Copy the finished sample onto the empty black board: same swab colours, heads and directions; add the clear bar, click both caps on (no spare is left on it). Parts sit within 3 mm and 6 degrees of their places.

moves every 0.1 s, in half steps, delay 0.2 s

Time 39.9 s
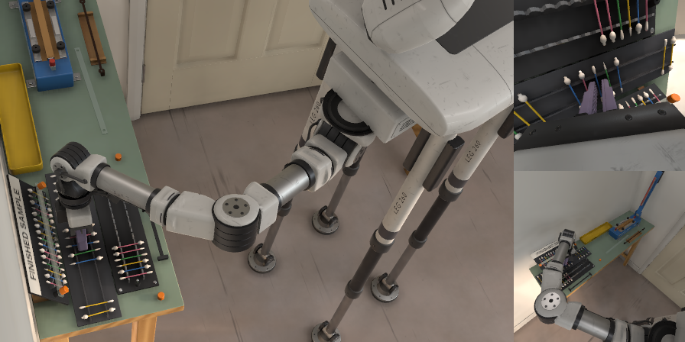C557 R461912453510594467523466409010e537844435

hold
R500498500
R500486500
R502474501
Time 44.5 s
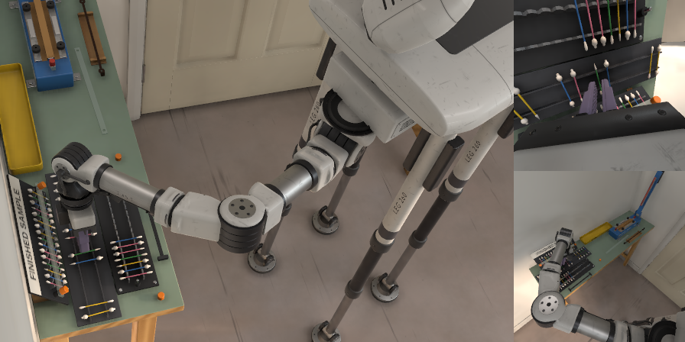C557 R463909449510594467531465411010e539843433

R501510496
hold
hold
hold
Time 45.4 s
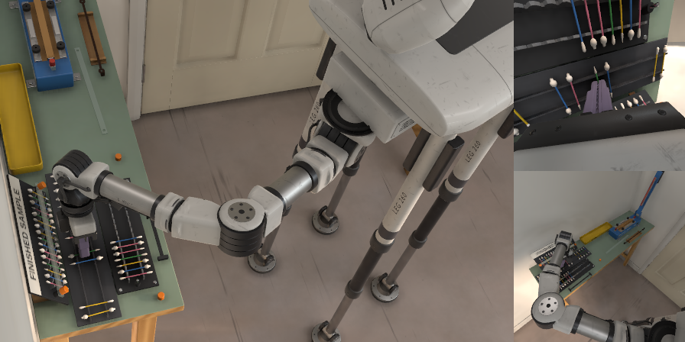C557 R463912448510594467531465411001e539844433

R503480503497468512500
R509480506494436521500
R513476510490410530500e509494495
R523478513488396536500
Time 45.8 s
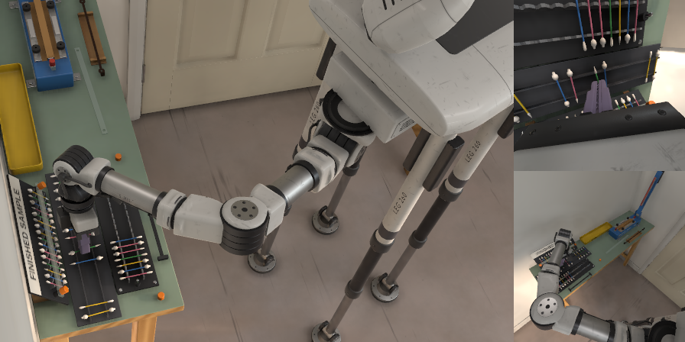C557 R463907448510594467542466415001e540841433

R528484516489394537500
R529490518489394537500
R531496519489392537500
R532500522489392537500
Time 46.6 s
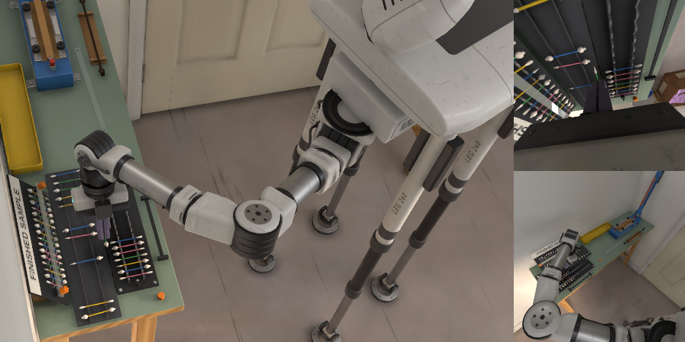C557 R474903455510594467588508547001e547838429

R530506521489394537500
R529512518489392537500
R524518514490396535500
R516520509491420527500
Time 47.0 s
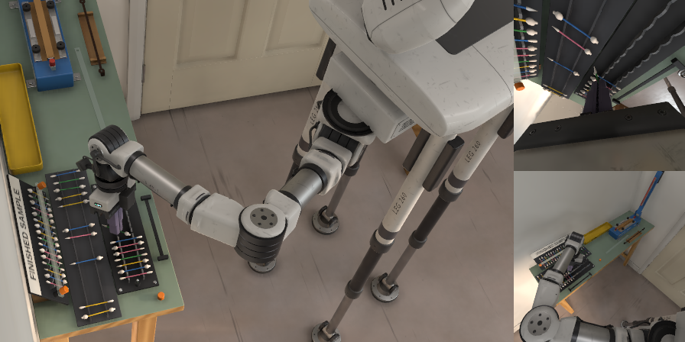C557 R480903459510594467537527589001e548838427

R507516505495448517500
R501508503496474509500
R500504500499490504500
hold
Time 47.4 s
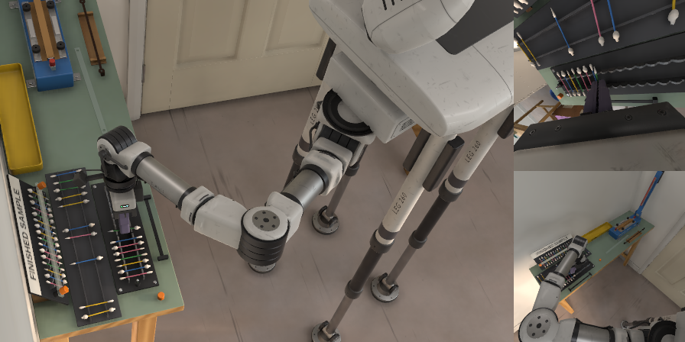C557 R484907461510594468475534591001e549839426

hold
R502510501
R504520501498502499500
R503522499
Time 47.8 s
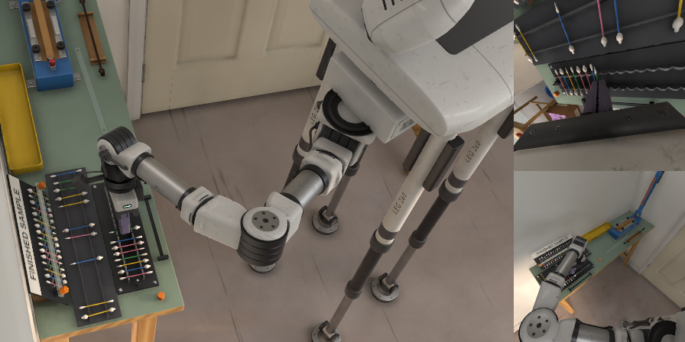C557 R484907461510594467473534590001e549840426

R500516500
R500510500
R500506500500500500510
R500502500500500500507
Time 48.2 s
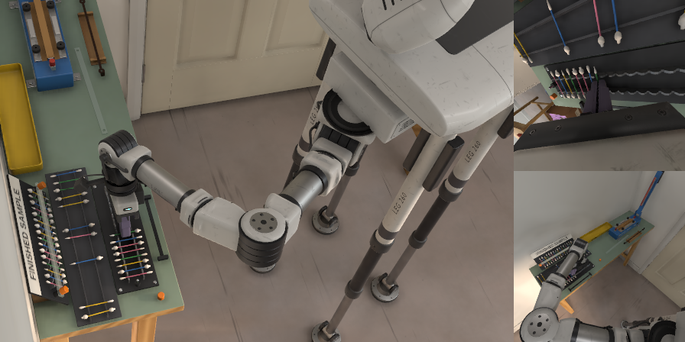C557 R484911461510594466473535590001e549841426

hold
hold
hold
hold
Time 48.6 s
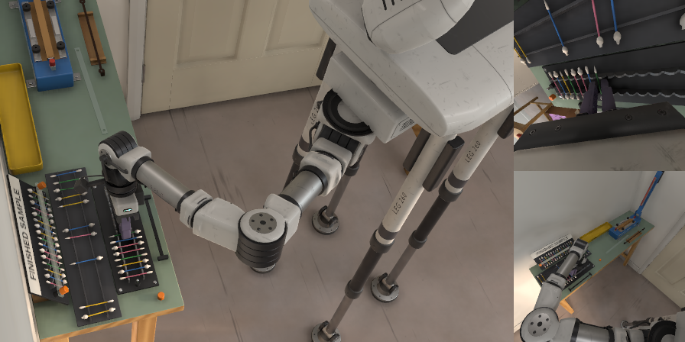C557 R484911461510594466473535590011e549841426

R500498500
R499488504
R497476507501502498500
R496474509502514494500
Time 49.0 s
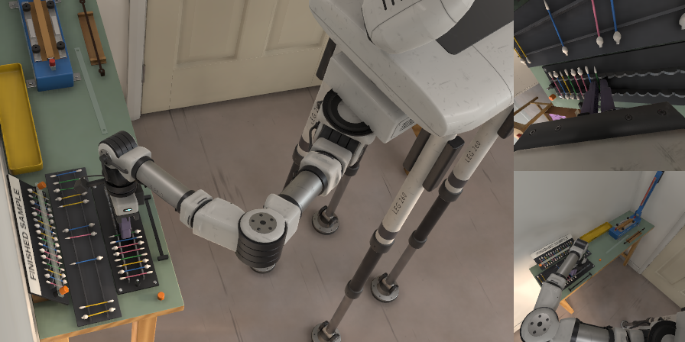C557 R484911461510594466473535590006e549841427

R493478508504534489504
R481482514507564477500
R468484521509590467500
R458490528511602463500
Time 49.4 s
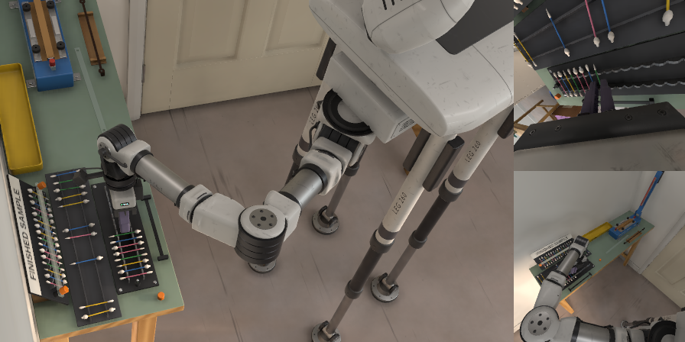C557 R483906463510594467490534593006e547839428

R456496530512606464500
R458500530512606464500
R458500530512606464500e461488538
R455500531512606464500e462486541
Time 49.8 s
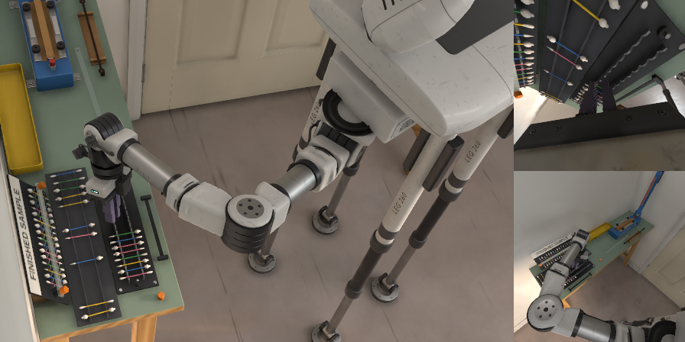C557 R476904468510594467554523581010e541839433

R453500531512606464500
R456502530511608463500
R456500530511608463500
R457498532512606464500
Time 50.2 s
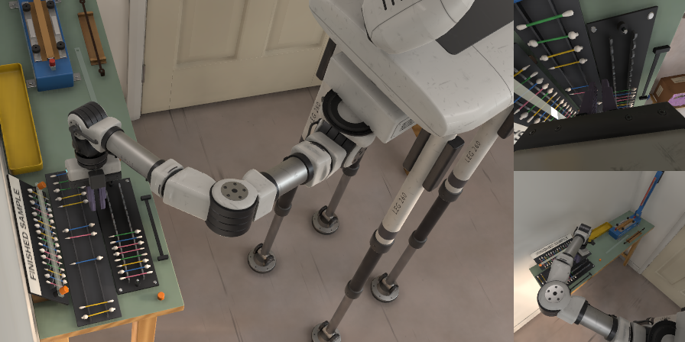C557 R465905475510594467599494513010e531838443

R457500532512606464500
R458504530512606464500
R458508528512602466500
R470512520509580473500
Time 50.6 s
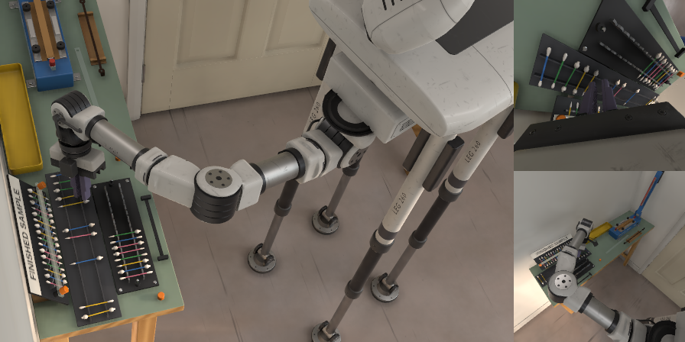C557 R457905481510594467576471442010e524841451

R485514511505554483500
R495510502501526492500
R500504500501510498500
R500500500
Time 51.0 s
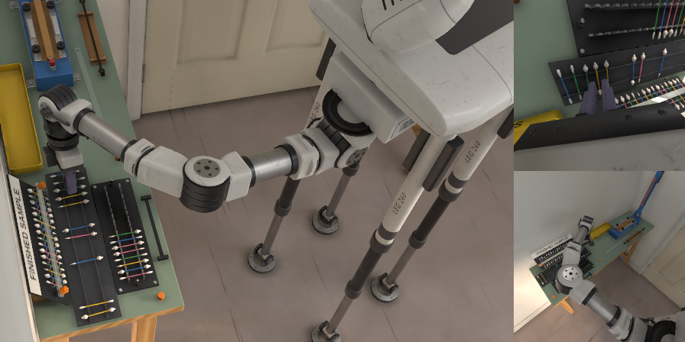C557 R451907485510594467533466412010e521843456

hold
R500502500
R502514494
R504526491
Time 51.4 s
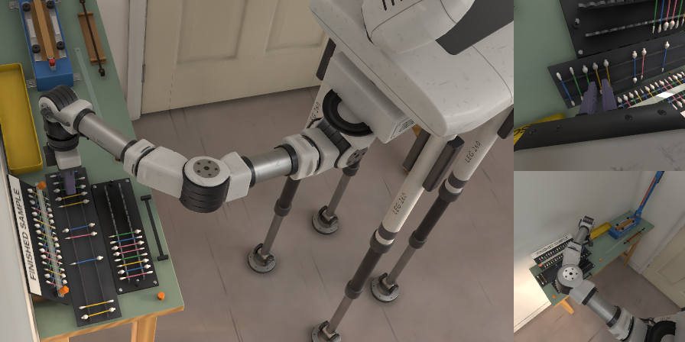C557 R451907485510594467531466411010e521843455

R504526491
R503518493
hold
hold
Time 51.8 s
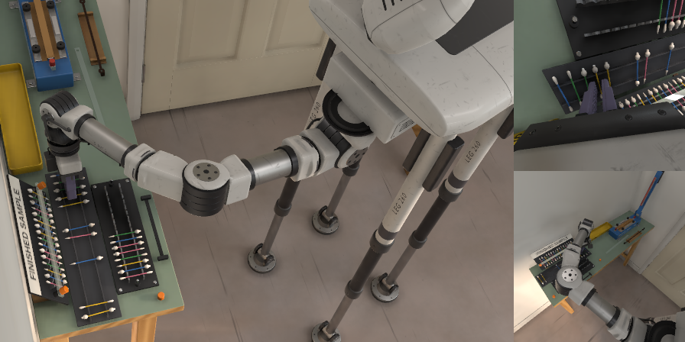C557 R452911484510594467531466411010e522844454

hold
R500500500500500500490
hold
hold
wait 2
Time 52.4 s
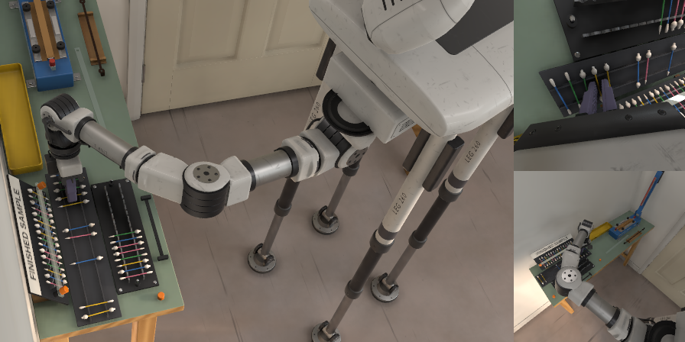C557 R452912483510594467531466411009e522845454

hold
R500494500
R500480500
R503470499
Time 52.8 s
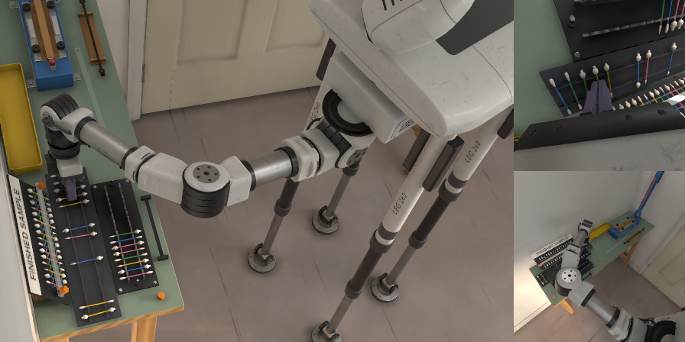C557 R452912483510594467531466411001e522845454

R509468495
R529474482501502498500
R557482465
R580490452501504498500
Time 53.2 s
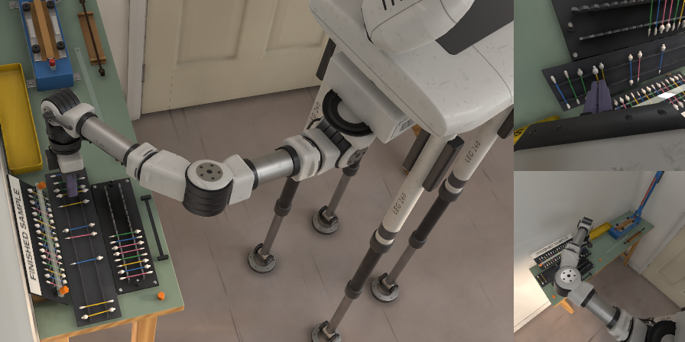C557 R453906482510594467531466411001e523842453

R587496449
R588500447501502498500
R588500447501502498500
R574504456
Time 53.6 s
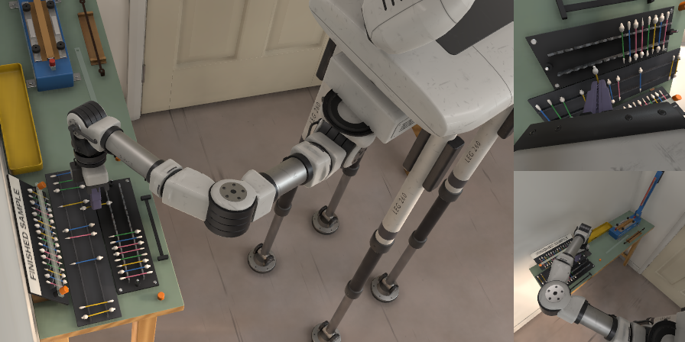C557 R469905473509594467529466410001e534838440

R550514473501502498500
R525516486
hold
R503502499
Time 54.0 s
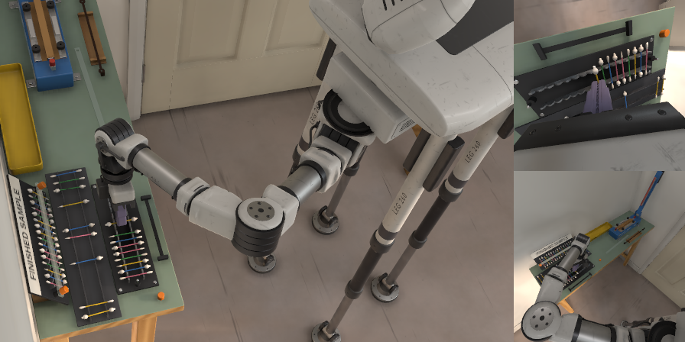C557 R482906465509594468527466410001e546836429

hold
hold
R500512500
R500522500
R500524500
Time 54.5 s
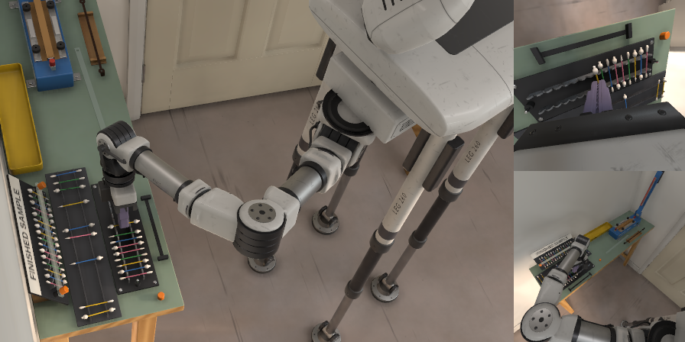C557 R483907465510594468527466410001e547837429

R498518499
R500510500
R500504500500500500510
R500500500500500500507
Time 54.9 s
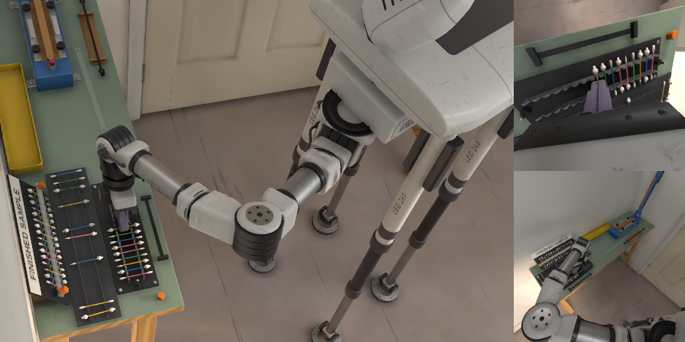C557 R483911465510594468527466410001e547839429

hold
R500500500
hold
hold
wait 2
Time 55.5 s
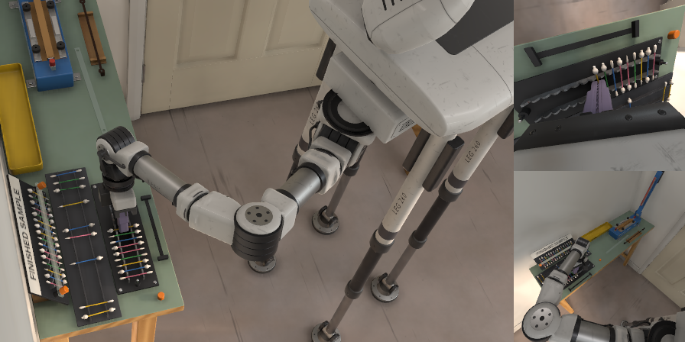C557 R483912465510594468527466410003e547839429

R500498500
R499488504
R497476507
R491468501
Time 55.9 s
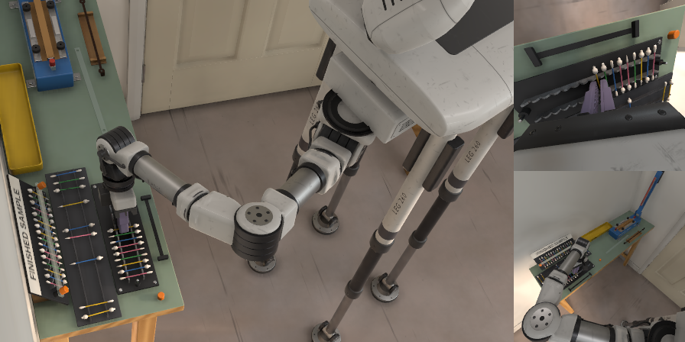C557 R483911465510594468527466410006e547839429

R484470485500500500504
R463480457
R442490431500498500500
R428496417
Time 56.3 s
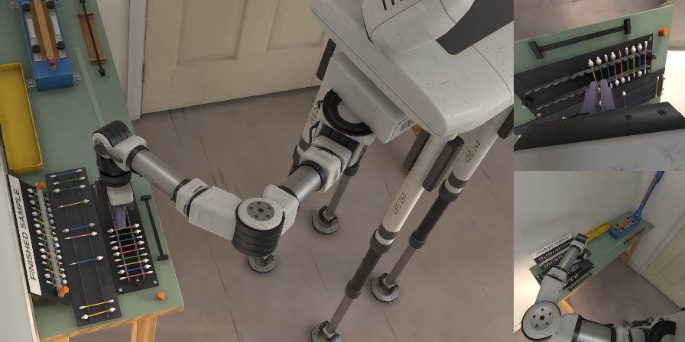C557 R480905463510594468527466410006e547836429

R429500420
R449510440497500501500
R469518466
R487514484499500502500
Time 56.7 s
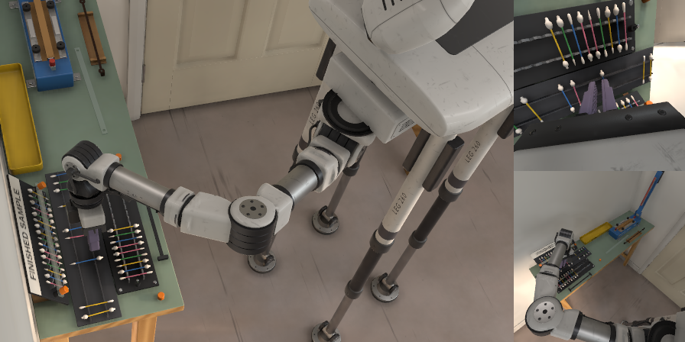C557 R466905448511594468528466410010e544838431

hold
hold
hold
R501514496
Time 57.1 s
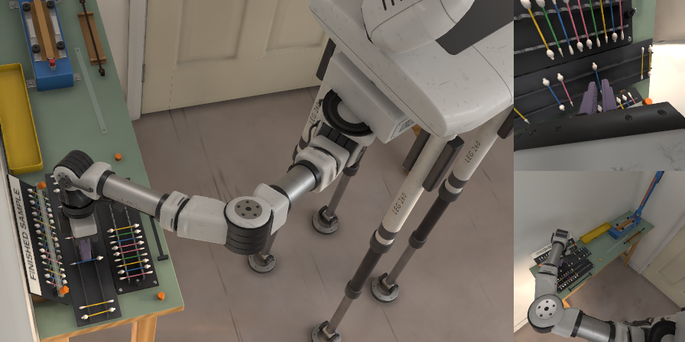C557 R464907445510594468528466410010e542840432

R503528493
R504530491
R500518494500500500490
R501508496
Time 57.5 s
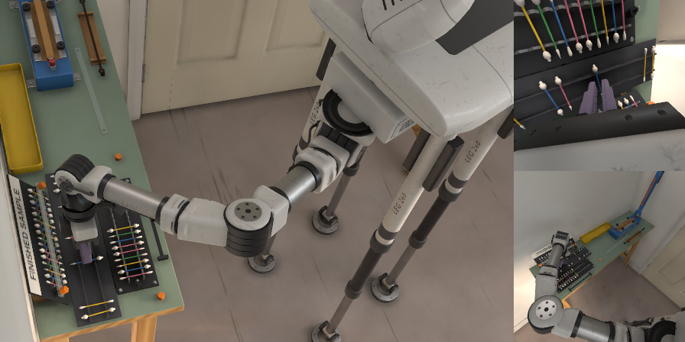C557 R464911443510594468528466410010e542842431

hold
hold
hold
hold
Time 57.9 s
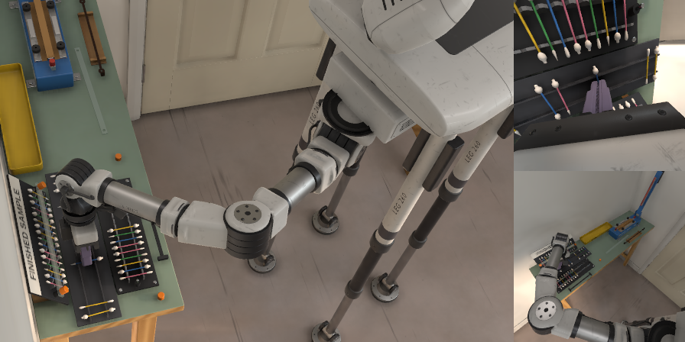C557 R465912443510594467528466410002e542842431

R500498500
R500486500
R500474500499498502500e503494499
R500474500498484506500
R501480503496466511500
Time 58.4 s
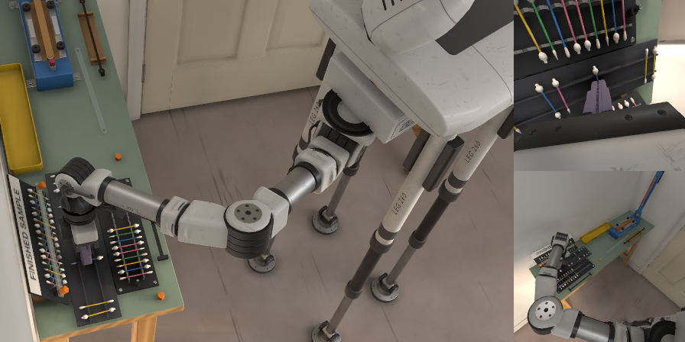C557 R465910443510594467528466410001e542842431

R506478511494436521500
R513472520490410530500
R519476527488396536500
R523486535488394536500
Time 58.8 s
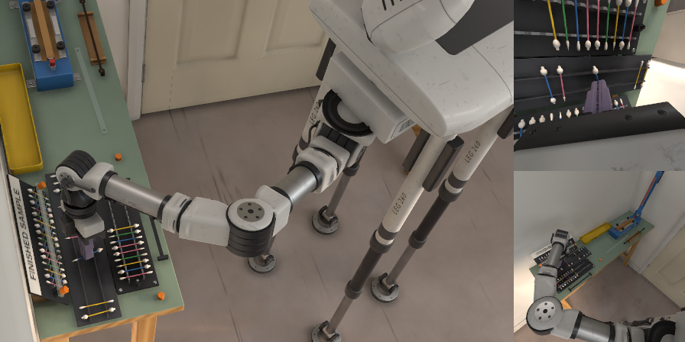C557 R465905444510594467559468426001e543840431

R526494536489392537500
R526498536489392537500
R526500536487392538500e503500497
R526500538487392538500
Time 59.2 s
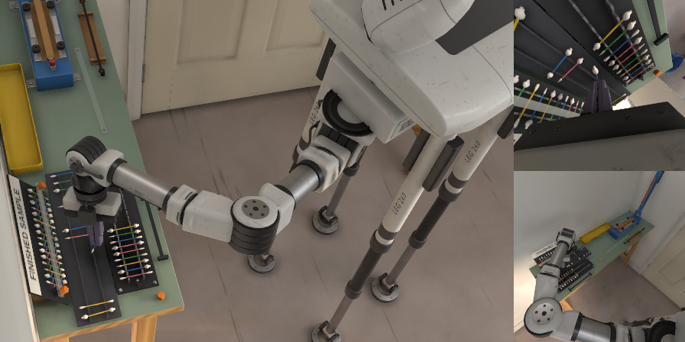C557 R470903451510594467599486491001e544837431

R526500538489392537500
R526500538489392537500
R526500538489392539500
R524502538489392539500
